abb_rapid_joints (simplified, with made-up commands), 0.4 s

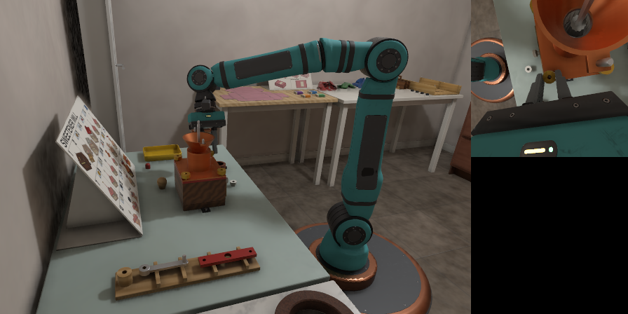R joints 33 -4 108 23 86 63, 540 -206 119, 7 42 -91, 99 -16 1, 23. Base. Camera 957 650 506, -47 -79 -39, -87 50 4
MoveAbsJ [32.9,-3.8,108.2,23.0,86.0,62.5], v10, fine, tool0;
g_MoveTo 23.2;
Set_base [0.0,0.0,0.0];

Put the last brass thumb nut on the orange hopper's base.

MoveAbsJ [33.7,-8.5,112.8,25.8,74.6,88.0], v50, fine, tool0;
g_MoveTo 13.3;
